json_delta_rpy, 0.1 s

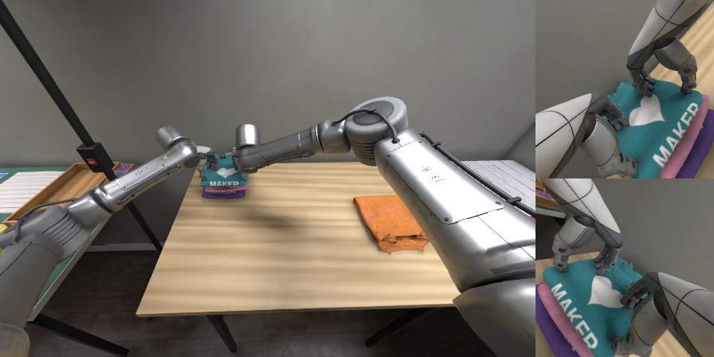R 763 93 67, 0 0 -100, 94 33 0, 55, tips 13 14 133, 25 85 135, 6 85 134, -12 87 131. L 763 217 67, 0 0 -100, -94 33 0, 54, tips 13 -14 134, 24 -84 136, 6 -85 135, -11 -86 132. Base. Camera 141 -1 559, 76 -2 -65, -3 -100 0

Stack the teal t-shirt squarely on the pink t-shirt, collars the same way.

{"right": {"position": {"x": 2.4, "y": 0.0, "z": -0.1}, "thumb": {"thumb_x": -0.2, "thumb_y": 1.2, "thumb_z": 1.0}, "middle": {"middle_x": 0.0, "middle_y": 0.7, "middle_z": 0.9}}, "left": {"position": {"x": 2.6, "y": -0.1, "z": -0.1}, "grip": 0.53, "middle": {"middle_x": 1.1, "middle_y": -0.5, "middle_z": 0.0}}}
